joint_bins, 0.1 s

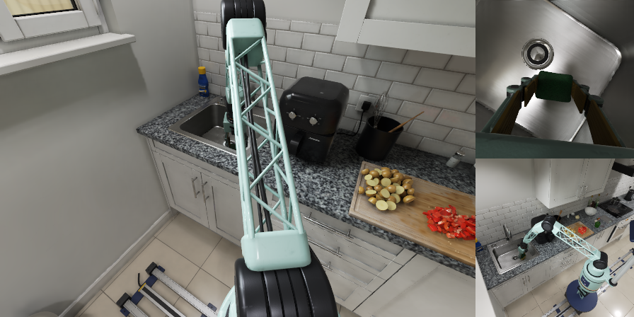R joints 53 59 89 -10 18 21, 592 -769 792, 11 -23 -97, -91 -43 0, 79. Torso joints 166. Base. Camera 25 138 1605, 40 -65 -65, -85 -53 0

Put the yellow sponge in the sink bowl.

128 129 128 127 127 129 113 128 128 128 128
